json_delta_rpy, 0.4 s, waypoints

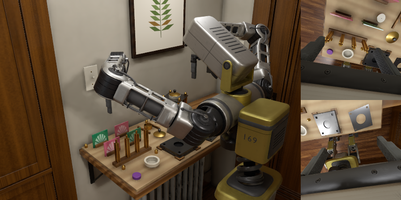R 299 -166 354, 0 0 -100, 0 -100 0, 110. L 478 176 245, 0 0 -100, 0 -100 0, 110. Base. Camera -369 841 702, 66 -66 -37, -71 -70 -2

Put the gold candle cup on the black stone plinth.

{"right": {"position": {"x": 24.2, "y": 9.4, "z": -18.4}, "rotation": {"roll": 0.0, "pitch": 0.0, "yaw": -7.1}, "grip": 0.68}, "base": {"forward": -0.2, "left": 0.0, "turn_left": 0.0}}
